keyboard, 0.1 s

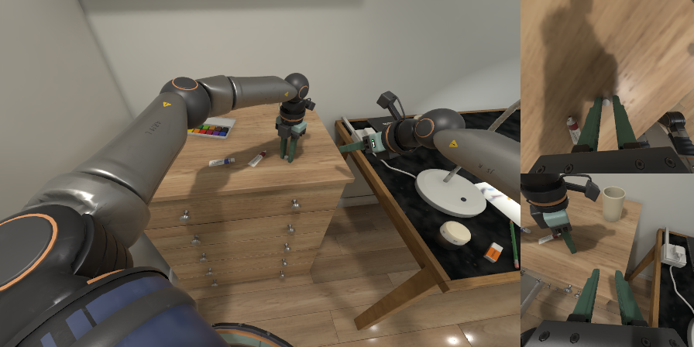R 242 374 465, -27 70 66, 93 1 37, 28. L 87 468 535, 0 100 0, 76 0 -65, 19. Camera 480, 0 71 70, 100 0 0

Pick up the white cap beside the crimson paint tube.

L> d1 r1 w1 x3
